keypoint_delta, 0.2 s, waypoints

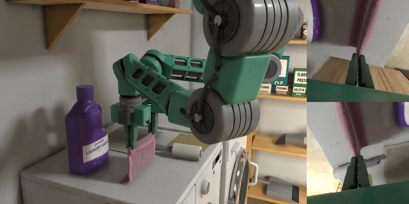R -5 358 967, 0 100 0, -90 0 44, 4. L -69 359 837, 0 100 0, 90 0 -43, 5. Base. Camera 471, 0 24 97, 100 1 0

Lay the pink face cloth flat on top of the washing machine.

R527525485499500503507500499 L528525487505500495497500499 B500501500
